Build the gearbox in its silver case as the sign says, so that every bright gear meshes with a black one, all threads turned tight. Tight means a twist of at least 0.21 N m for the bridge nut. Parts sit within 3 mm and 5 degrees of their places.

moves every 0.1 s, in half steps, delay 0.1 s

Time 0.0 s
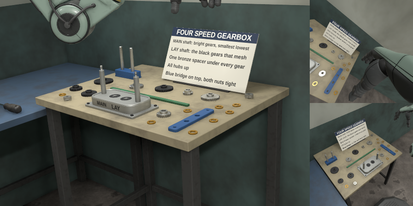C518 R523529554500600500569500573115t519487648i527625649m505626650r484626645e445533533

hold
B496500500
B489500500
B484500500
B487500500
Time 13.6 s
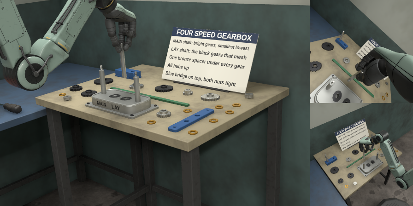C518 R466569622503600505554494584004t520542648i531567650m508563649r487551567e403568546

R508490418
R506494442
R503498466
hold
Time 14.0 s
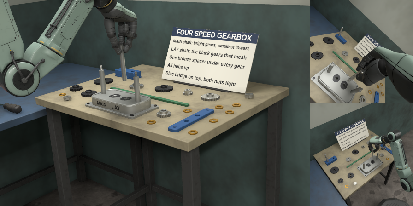C518 R467567607503600505554494584004t520542648i531567650m508563649r487551567e401569542

hold
hold
hold
R500498498
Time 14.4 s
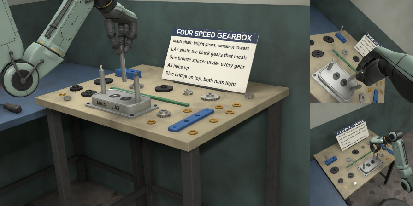C518 R468567606503600504554495584004t520542648i531567650m508563649r487551567e401569541

hold
hold
hold
R498516502
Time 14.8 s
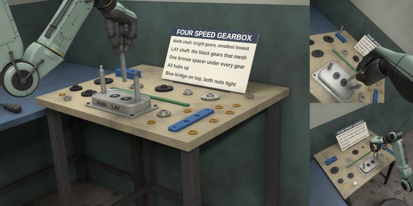C518 R468567606503600504554495584004t520542648i531567650m508563649r487551567e401569541

R498536504
R498550504
R500554502
R500546500
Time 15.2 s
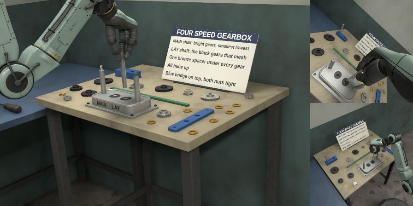C518 R467576606502600504554496584004t520542648i531567650m508564649r487551567e395570538

R500534500
R500522500
R498516500
R500508500
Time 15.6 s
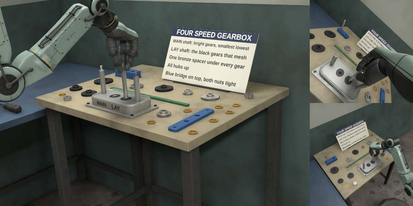C518 R467583606502600504554496584004t520542648i531567650m508564649r487551567e392570536

hold
hold
R498510500500500498500
R496520500
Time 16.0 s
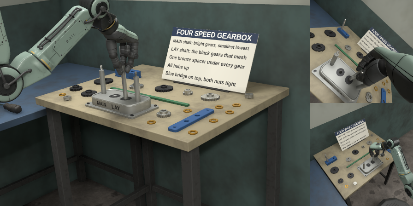C518 R468584606503600504554495584004t520542648i531567650m508564649r487551567e390570535

R496524500500500498500
R498522500
R498514500
hold
